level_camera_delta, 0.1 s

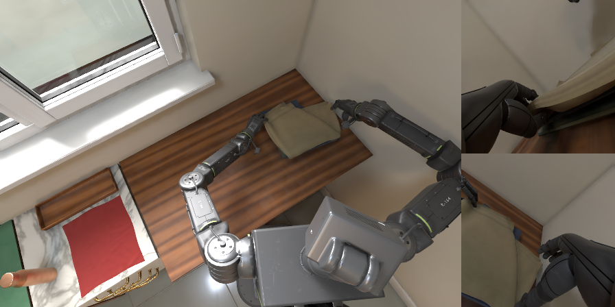R 386 867 496, 0 100 0, -27 0 96, 79, tips 12 -6 104, 18 85 105, 3 85 105, -11 86 102, -23 84 88. L 104 1029 575, 40 71 58, -40 71 -58, 0, tips 18 -40 101, 25 -53 106, 3 -48 105, -11 -44 102, -24 -46 92. Base. Camera 1068, -5 93 37, 100 5 0

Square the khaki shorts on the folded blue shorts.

R500500500t500500500i500499500m500500500r500499500l500501500 L501500499500500500500t500476485i492524490m501510496r500502500l500502500 B500500500
